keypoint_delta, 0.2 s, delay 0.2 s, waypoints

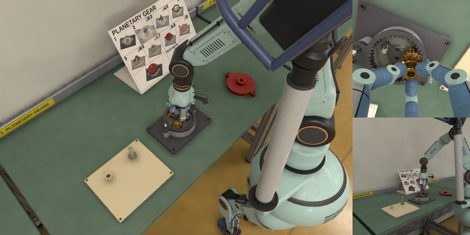R 12 832 619, -2 100 0, -79 -1 -61, 14, tips 0 -16 147, 13 7 146, -13 8 146. Base. Camera 969, 0 81 58, 100 1 0

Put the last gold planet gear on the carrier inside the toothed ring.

R528520543491500491510500512t500510495i488493493m513492493 B500500500
